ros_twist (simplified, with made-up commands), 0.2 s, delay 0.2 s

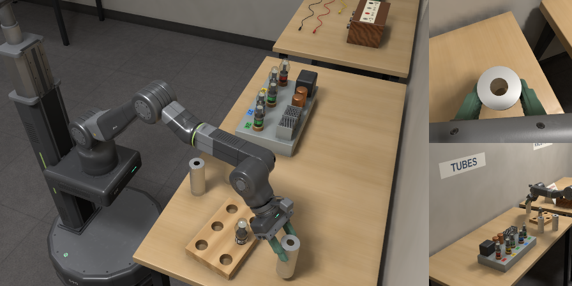R 872 -257 122, 60 -18 -78, -29 -96 0, 47. Base. Camera 939 -892 1029, -30 69 -66, 92 39 -1

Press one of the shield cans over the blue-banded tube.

twist: {linear: {x: -0.081, y: 0.181, z: 0.121}, angular: {x: 0.00, y: 0.00, z: 0.29}}
gripper: {position: 0.038}
cmd_vel: {linear: {x: 0.000, y: 0.000}, angular: {z: 0.00}}
